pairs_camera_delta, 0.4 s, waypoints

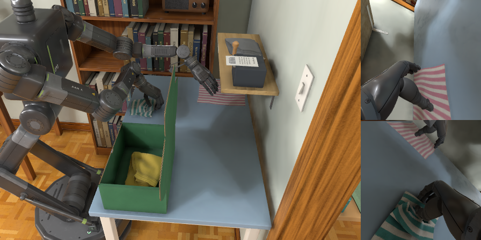R -139 -76 1455, -8 78 62, 100 7 4, 18, tips 16 34 122, 21 66 125, 4 69 124, -12 67 122, -28 69 109. L 138 -168 1510, 45 56 69, -44 -53 72, 96, tips 15 12 123, 21 -106 124, 4 -106 126, -13 -107 122, -28 -103 103. Base. Camera 1623, 1 -78 -62

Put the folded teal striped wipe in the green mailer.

R: position x=+2 y=+0 z=+0 rotation rx=+0.0 ry=-0.1 rz=+0.1 grip=-12 thumb thumb_x=+0 thumb_y=+7 thumb_z=-1 index index_x=+0 index_y=-6 index_z=-1 middle middle_x=+0 middle_y=-5 middle_z=+0 ring ring_x=+0 ring_y=-5 ring_z=+0 little little_x=+0 little_y=-5 little_z=+0 | L: position x=+0 y=+0 z=+0 thumb thumb_x=+0 thumb_y=+0 thumb_z=+0 index index_x=+0 index_y=+0 index_z=+0 middle middle_x=+0 middle_y=+0 middle_z=+0 ring ring_x=+0 ring_y=+0 ring_z=+0 little little_x=+0 little_y=-2 little_z=-1 | base forward=+0 left=+0 turn_left=+0.0
